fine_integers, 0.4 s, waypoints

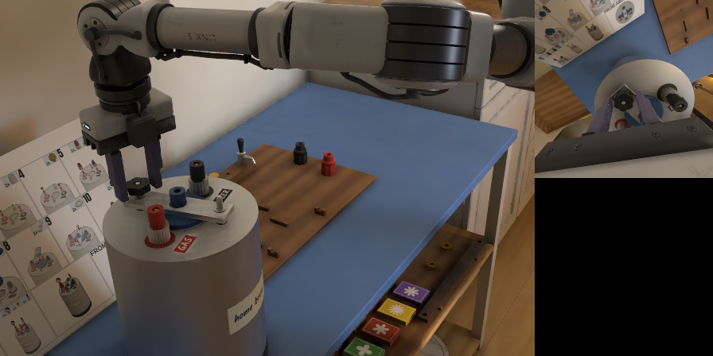R 716 337 298, 1 0 -100, -47 -88 -1, 41. Base. Camera 215 1001 776, 36 -78 -51, -92 -39 -5
71604,33650,29812,-30432,7551,-101,4118,0,0,0

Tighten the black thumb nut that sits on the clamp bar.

71600,33654,29802,-30423,7574,-101,118,-18,10,-1
